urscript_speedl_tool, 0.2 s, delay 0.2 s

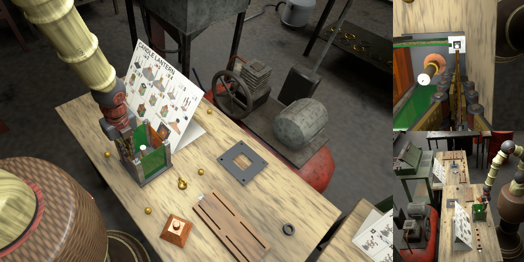R -193 704 448, 0 100 1, -75 0 -66, 2. Camera 863, 5 79 61, 100 -6 0

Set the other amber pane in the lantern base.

speedl(in_tool([0.000, 0.000, 0.000, 0.00, 0.00, 0.00]), a=5)
rq_move(255)
